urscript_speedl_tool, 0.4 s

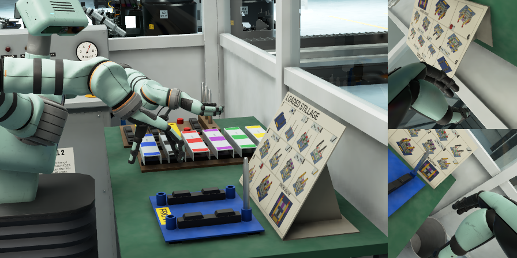R -93 404 1288, -1 100 0, 99 1 16, 81, tips 13 -10 103, 18 89 104, 3 90 105. L 54 442 1904, 86 11 50, -48 -14 87, 28, tips 12 -18 105, 18 -60 106, 4 -59 105. Base. Camera 648, -1 26 97, 100 3 0

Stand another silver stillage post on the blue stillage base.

speedl(in_tool([0.001, 0.000, 0.000, 0.00, 0.00, 0.00]), a=5) # right
rq_move(0) # right
set_thumb([0.000, 0.000, 0.000]) # right
set_index([0.000, 0.000, 0.000]) # right
set_middle([0.000, 0.000, 0.000]) # right
speedl(in_tool([-0.003, 0.210, 0.107, -0.30, 0.05, -0.07]), a=5) # left
rq_move(165) # left
set_thumb([0.000, 0.000, 0.000]) # left
set_index([0.000, 0.000, 0.000]) # left
set_middle([0.000, 0.000, 0.000]) # left
set_base([0.000, 0.000, 0.000])
